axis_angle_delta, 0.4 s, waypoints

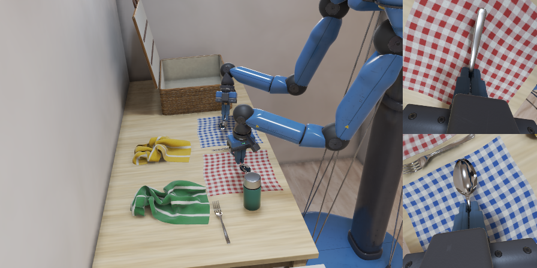R 498 -324 75, 16 47 -87, 95 -31 0, 6. L 494 16 73, 4 -17 -98, -97 -24 0, 6. Base. Camera 707 1207 926, -5 -85 -52, -99 10 -6

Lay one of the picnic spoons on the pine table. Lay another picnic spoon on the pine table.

right position: -3.5 -0.7 -1.8; rotation: 0.02 0.02 1.00 12.0; gripper: 0.4
left position: -2.9 -1.0 -1.8; rotation: -0.02 0.02 -1.00 14.1; gripper: 0.4
base: 0.0 0.0 0.0
